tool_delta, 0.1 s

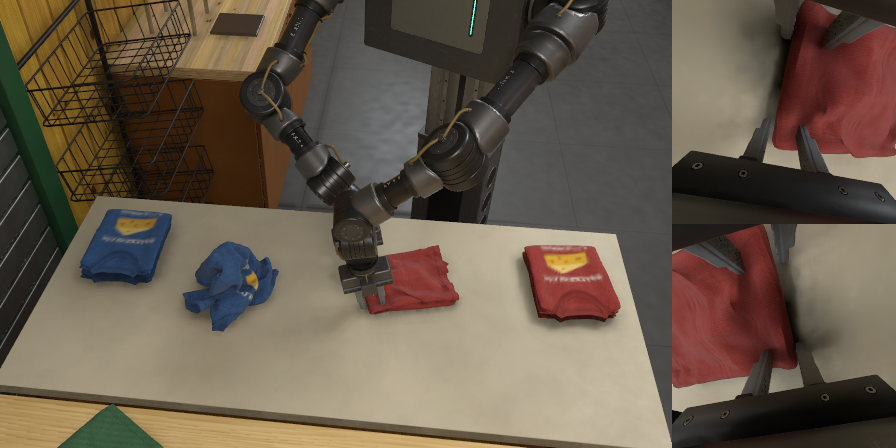R 62 1188 1099, 18 98 -3, -97 18 -13, 33. L 76 1187 987, 17 98 6, 98 -18 13, 35. Base. Camera 1205, 0 69 72, 100 0 0

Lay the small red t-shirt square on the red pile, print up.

R500499501500500500497 L500502501500500500496
